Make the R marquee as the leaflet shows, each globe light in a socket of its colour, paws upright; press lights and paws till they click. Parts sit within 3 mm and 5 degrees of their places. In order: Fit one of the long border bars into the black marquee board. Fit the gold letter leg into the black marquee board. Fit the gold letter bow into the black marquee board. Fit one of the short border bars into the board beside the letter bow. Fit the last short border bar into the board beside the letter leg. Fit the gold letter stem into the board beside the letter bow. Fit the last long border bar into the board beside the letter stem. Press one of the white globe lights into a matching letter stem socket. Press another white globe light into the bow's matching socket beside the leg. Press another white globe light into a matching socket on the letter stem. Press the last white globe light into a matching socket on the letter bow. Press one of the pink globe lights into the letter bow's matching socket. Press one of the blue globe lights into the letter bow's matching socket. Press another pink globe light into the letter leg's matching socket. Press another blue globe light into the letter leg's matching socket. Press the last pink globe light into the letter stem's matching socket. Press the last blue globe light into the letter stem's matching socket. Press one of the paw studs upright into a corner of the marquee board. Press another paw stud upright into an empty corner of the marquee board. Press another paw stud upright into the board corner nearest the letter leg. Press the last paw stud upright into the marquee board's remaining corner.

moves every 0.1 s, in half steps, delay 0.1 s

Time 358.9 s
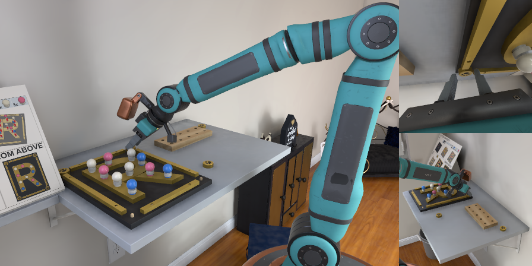C519 R446600505437575521468500405040

R550474559496450483500
R555484567497442481504
R567490581500430478500
R583494600503416471500
R596496616507404466500
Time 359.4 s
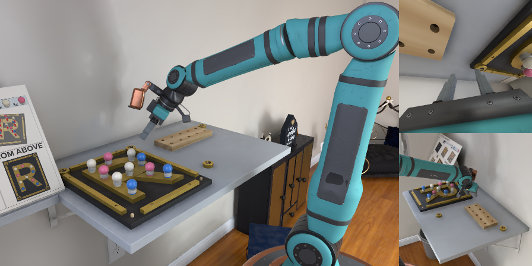C519 R456595516443582500501500400044

R605498626512396466500
R608498628516394465500
R610500628522394468500
R610500628527394470500
R609500630530394473500
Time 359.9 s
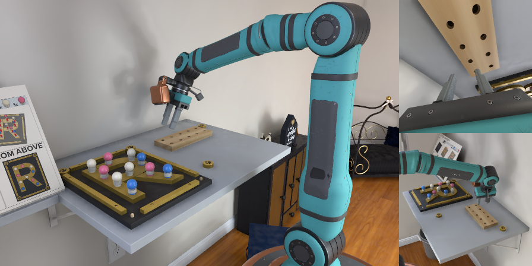C519 R475595540471593477565502424044

R607500629534392479500
R607498629536394484500
R602500621537400489500
R592500608535410493500
R570510582527430496500
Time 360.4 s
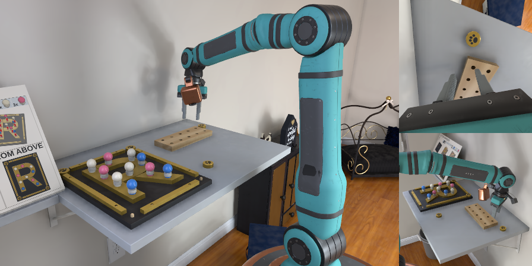C519 R496595566496599488599502487044

R547522555519454497500
R525528529512476498500
R510530513
R504522501
hold
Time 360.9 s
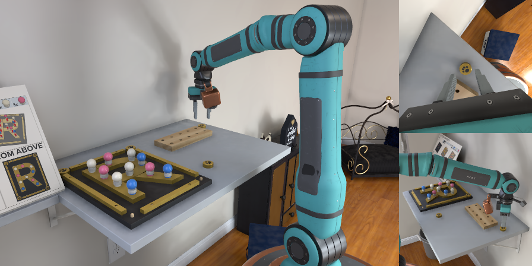C519 R505599577499600499598501520044

hold
R501498498
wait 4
R499498497
hold
hold
hold
R499508497
R500522496
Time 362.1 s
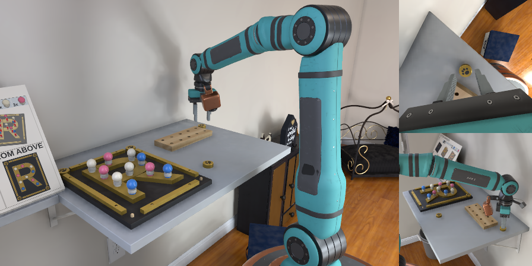C519 R505601577500600500598500520044

R500532496
R501532498
R501526498
R501518498
hold
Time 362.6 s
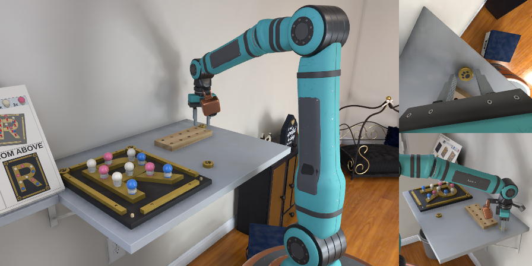C519 R505607577500600500598500520044

hold
hold
R501498498500500500460
R501498498500500500460
R501498498500500500467
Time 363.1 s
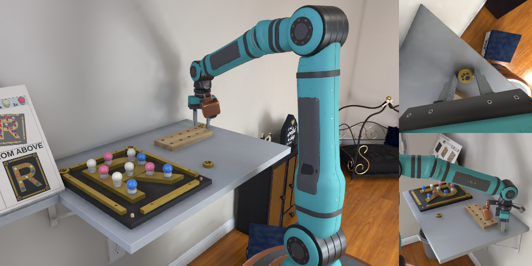C519 R505608577500600500598500520033

hold
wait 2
R501482496
R500466494
R500446474
R499438450
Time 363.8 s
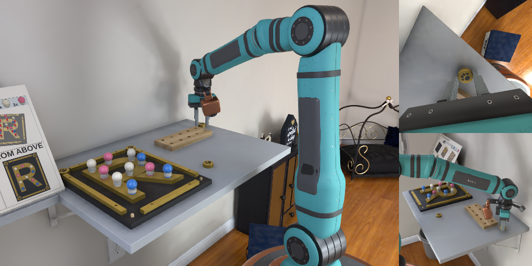C519 R505605577500600500598500520033

R500446409
R499462373500502500500
R499480347
R498490333500504500500
R500496330
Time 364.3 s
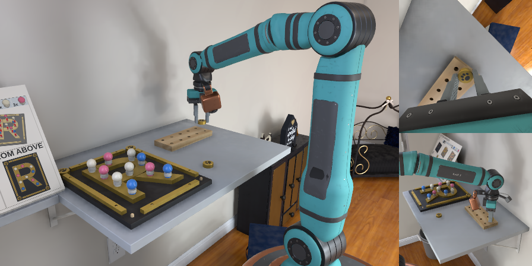C519 R505597556500600500598500519033

R499498325498504499500
R499500325
R499500325497504501500
R499500325
R501498326497504501500
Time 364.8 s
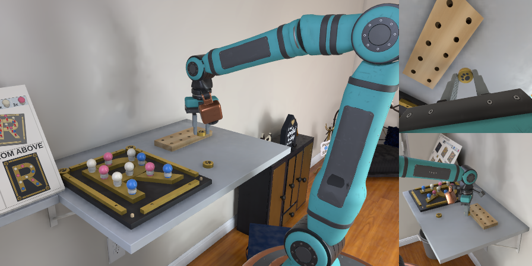C519 R504597522500600501599499517033

R501498326
R500498328497504501500
R500498328
R499498331497502501500
R500498334497502501500
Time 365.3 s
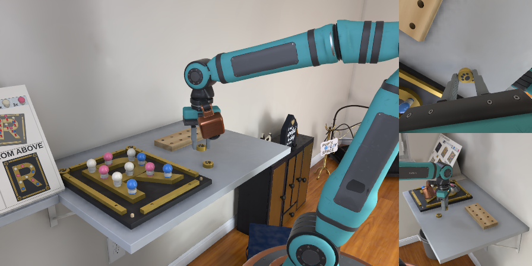C519 R504597488500600501599500514033

R500498340497502501500
R501500352
R501500369497502501500
R501502401
R499506437
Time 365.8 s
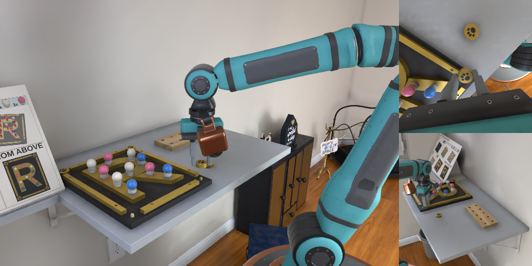C519 R504597458500600501599500513033

R500508468
R499508487498502499500
R500506496
hold
hold
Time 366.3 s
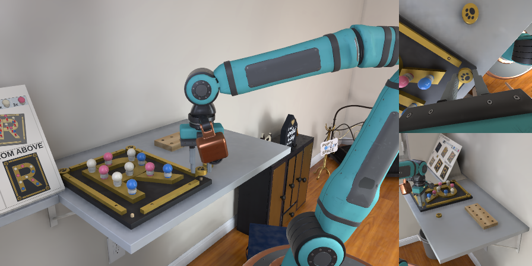C519 R504599453500600500599500512033

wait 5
R502500501
hold
hold
R503498499
hold
hold
R501504498
R501512498
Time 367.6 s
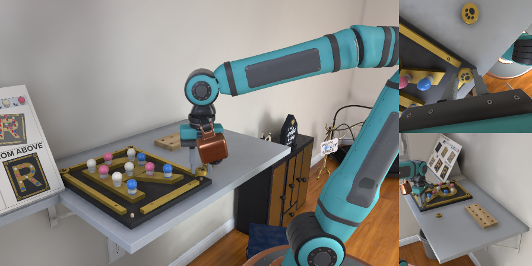C519 R504599453500600500599500512033

R502518501
R502518501
R502518501
R501518498
R501520498
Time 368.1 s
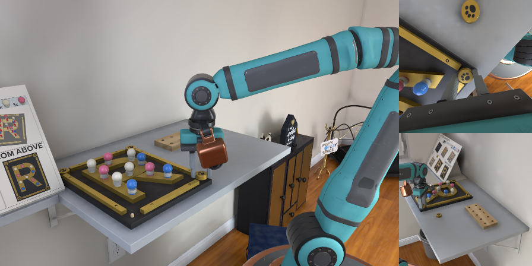C519 R504603453500600500599500512033

R501520498
R503516499
hold
hold
hold
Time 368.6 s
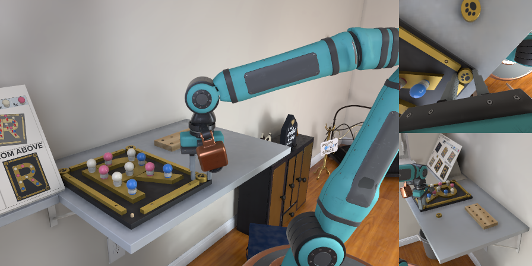C519 R504604453500600500599500512033

R502504501
R502494501
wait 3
R502496501500500500510
R503498499500500500507
hold
R501500498
hold
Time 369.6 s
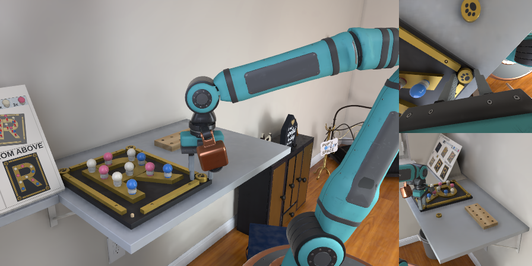C519 R504604453500600500599500512040

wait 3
R502490501
R501482503
R506470513500504500500
R509464532500508500500
R515470569500520500500
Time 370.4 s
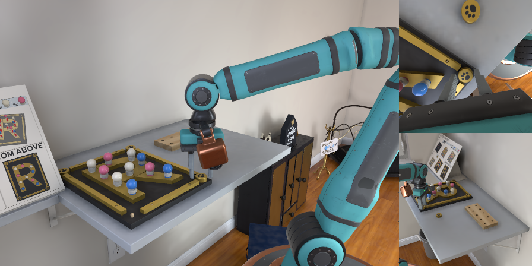C519 R504602453500600500599500512040

R522478606500530500504
R527490632500536500500
R527496638503538499500
R524506613503532499500
R517512580503522499500
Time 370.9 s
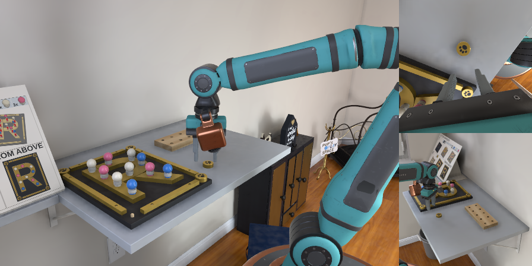C519 R507598473500600499600500493044

R511514543
R507514520
R503508508
hold
hold
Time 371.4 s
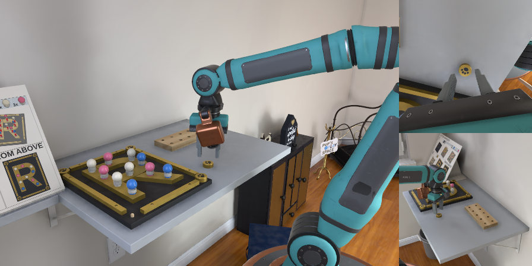C519 R510601483500600499599500484044

hold
R501512498500502500500
R501524498
R500534500
R500534500
R501526498
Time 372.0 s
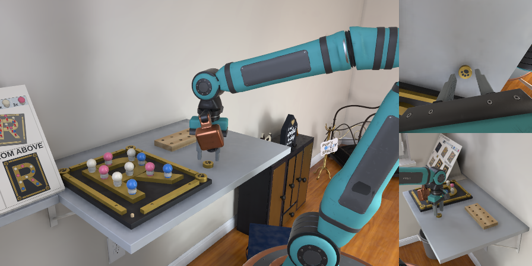C519 R509604483500600500599500483044

R501518498
hold
hold
hold
R503498499500500500460
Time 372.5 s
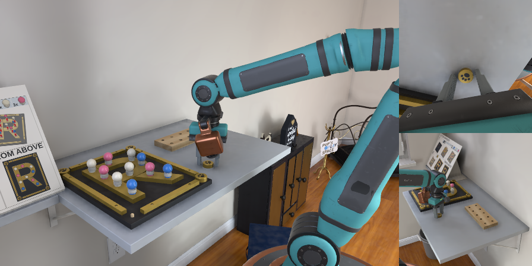C519 R509608483500600500599500483044

R503498499500500500460
R503498499500500500466
hold
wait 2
R501484498
R500464496500502500500
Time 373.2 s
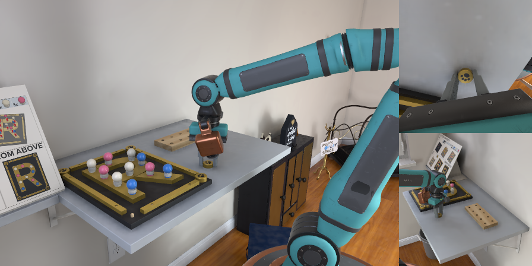C519 R509608483500600500599500483033

R490436481502510501500
R477414461502522501500
R456408426500538500500
R440412396500554500500
R426436373497566501500
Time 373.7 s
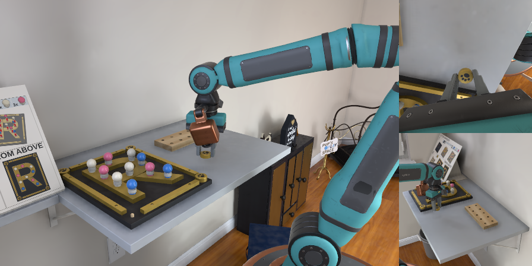C519 R506596478500600501596500473033

R419460359497574501500
R415482352497576501500
R412494348497578501500
R412498348497578501500
R412500348497580501500
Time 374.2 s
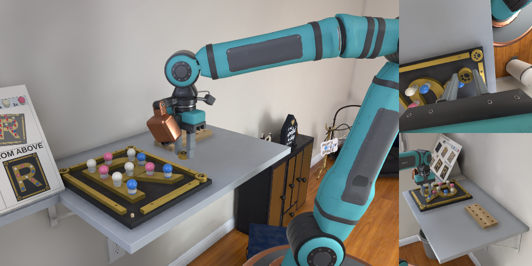C519 R490588452501600501573500431033

R414500349497580501500
R414500349499580502500
R418504355499576502500
R424510368499568502500
R443530400497552501500
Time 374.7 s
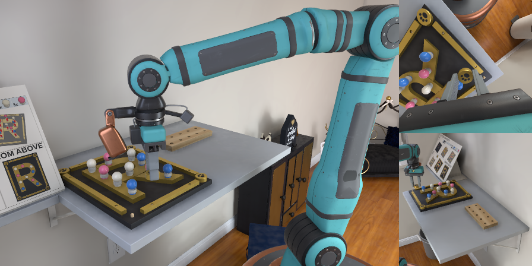C519 R473588422500600501526501403033

R462550433497536501500
R482558465
R493554484
R500536496
hold
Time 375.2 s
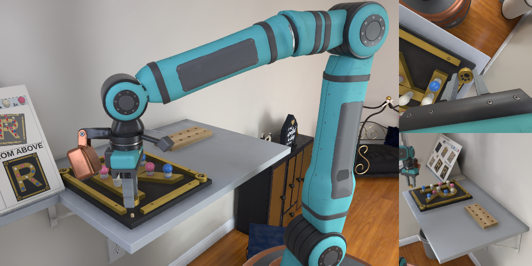C519 R465597408500600500502500400033

R502506501
hold
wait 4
R504496501
hold
hold
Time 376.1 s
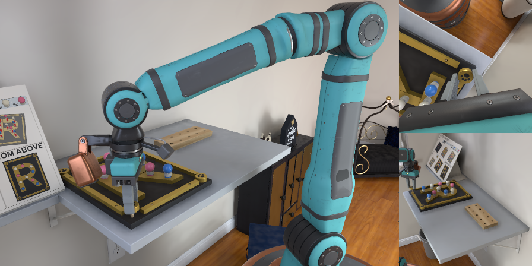C519 R465599408500600500501500400033

R504506501
R504514501
R504518501
R502518501
R502516501
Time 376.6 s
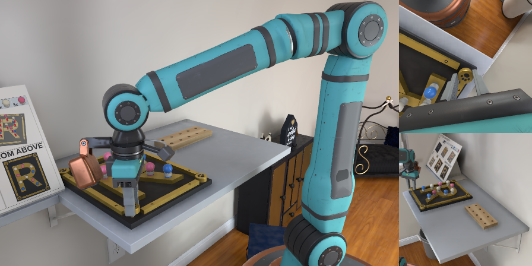C519 R465601409500600500501500400033

R502516501
R502518501
R502518501
hold
R502516501
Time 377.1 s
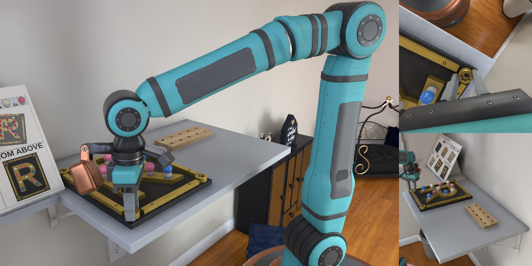C519 R465604409500600500501500400033

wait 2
R504502501
R504494501
R504492501
hold
R504490501
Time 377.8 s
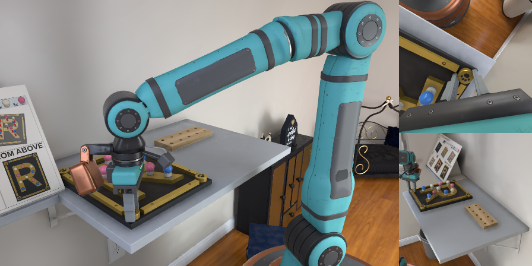C519 R465604409500600500501500400033

hold
hold
R502494501500502500510
R502496501500502500507
R502498501
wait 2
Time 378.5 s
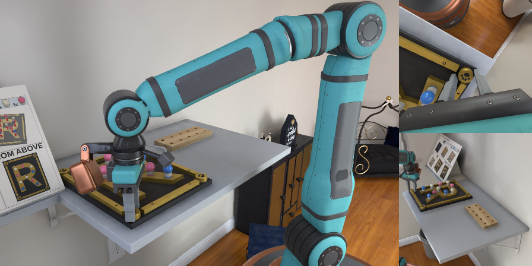C519 R465604409500600500500500400040

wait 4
R502490501
R502480501
R502462501
R506446502
R516426504
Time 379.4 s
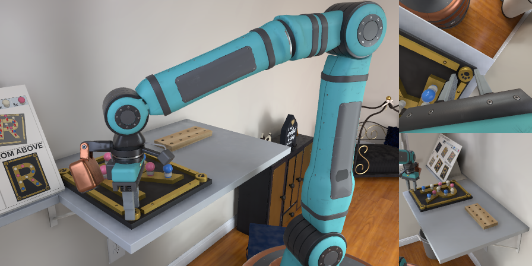C519 R465602409500600500501500400040

R534412512500500500520
R569400521
R599390533
R611388536
R599388533
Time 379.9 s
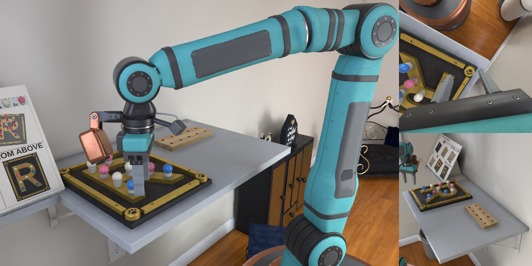C519 R473585411500600500501500400060

R566396522
R538408513
R516426504
R506444500
R503466499
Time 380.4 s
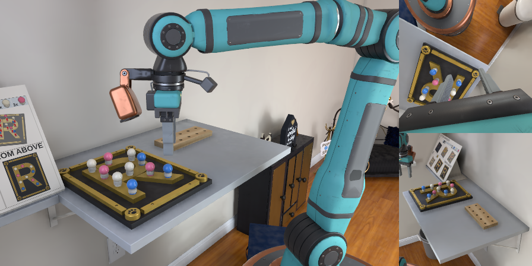C519 R486565416500600499501499400060

R503482499
hold
hold
hold
hold
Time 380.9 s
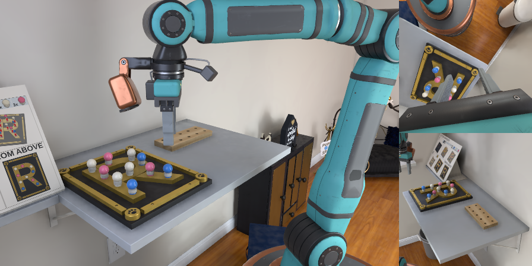C519 R486561416500600500501500400060

hold
hold
hold
hold
hold
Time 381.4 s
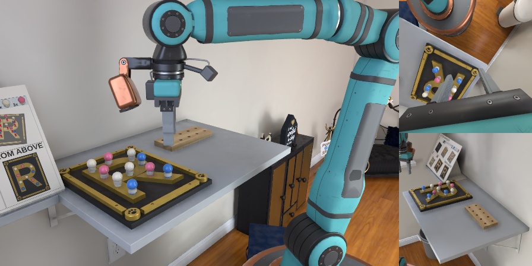C519 R486561416500600500501500400060

hold
hold
hold
hold
hold
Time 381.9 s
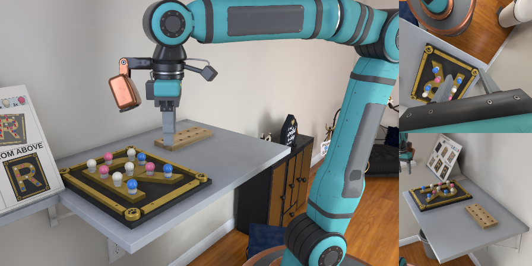C519 R486561416500600500501500400060

done
